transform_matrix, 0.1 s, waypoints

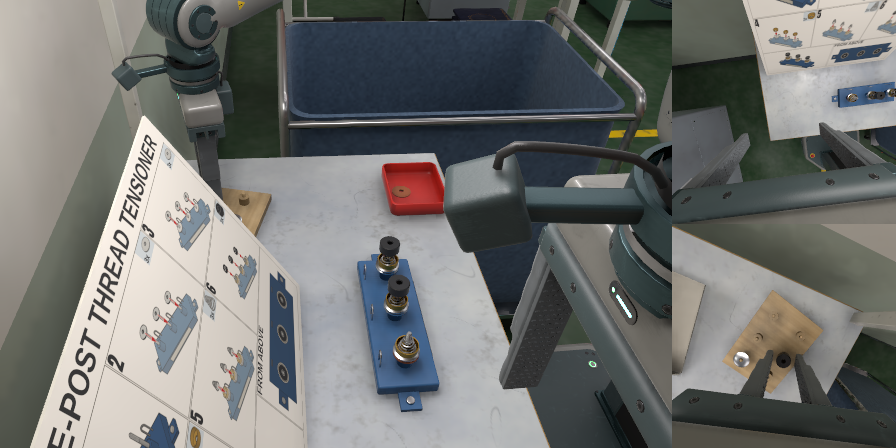R 761 -161 40, 0 0 -100, 23 -97 0, 40. L 505 404 245, 0 0 -100, 0 -100 0, 128. Base. Camera 656 531 555, -9 -75 -66, -99 10 2
right matrix: 0.974 0.229 0.000 0.761 0.229 -0.974 -0.002 -0.161 0.000 0.002 -1.000 0.040; gripper: 0.040
left matrix: 1.000 0.001 -0.002 0.505 0.001 -1.000 -0.002 0.404 -0.002 0.002 -1.000 0.245; gripper: 0.128
base: 0.000 0.000 0.000

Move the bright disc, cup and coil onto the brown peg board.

right matrix: 0.972 0.233 0.002 0.761 0.233 -0.972 -0.001 -0.161 0.002 0.001 -1.000 0.048
left matrix: 1.000 0.001 -0.001 0.505 0.001 -1.000 -0.001 0.403 -0.001 0.001 -1.000 0.245
